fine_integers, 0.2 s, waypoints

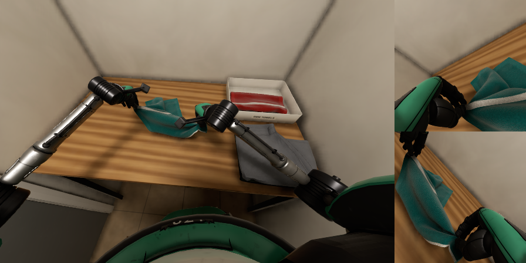R 451 -67 111, 13 2 -99, 98 12 13, 2, tips 14 44 122, 19 61 125, 4 60 126, -13 55 122, -28 55 109. L 586 210 114, 14 2 -99, -98 -13 -14, 0, tips 15 -46 122, 21 -58 126, 5 -55 125, -13 -50 121, -28 -52 109. Base. Head -7 49. Camera 114 -9 527, 59 -8 -81, -12 -99 1
45062,-6674,11128,20249,22888,1582,167,1360,4383,12180,1882,6060,12533,422,6040,12561,-1265,5454,12175,-2757,5549,10892,58643,21026,11390,-22782,19956,-1418,0,1511,-4573,12183,2122,-5849,12620,451,-5534,12521,-1278,-5029,12137,-2796,-5220,10922,0,0,0,-1194,8515

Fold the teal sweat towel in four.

43076,-6436,9128,20114,22647,1904,0,2067,7543,10316,1982,3805,11565,460,4808,12019,-1290,5418,12131,-2750,5639,10894,56658,21263,9390,-23119,20078,-947,12,2044,-7734,10220,1957,-3350,11425,511,-4412,11971,-1278,-5024,12138,-2791,-5217,10923,55,-50,13,-1186,8517
